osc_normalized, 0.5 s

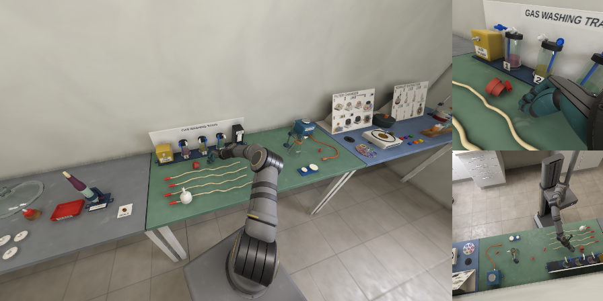R 612 -123 29, 7 57 -82, 99 -11 0, 0, tips 13 34 104, 18 42 105, 4 41 105. Base. Camera 11 115 724, 63 -38 -68, -52 -86 0

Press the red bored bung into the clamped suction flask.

[0.009, 0.029, 0.128, -0.101, 0.020, 0.000, -0.20, -0.008, -0.226, 0.022, 0.005, 0.212, 0.023, -0.004, 0.212, 0.011, 0.000, 0.000, 0.000]
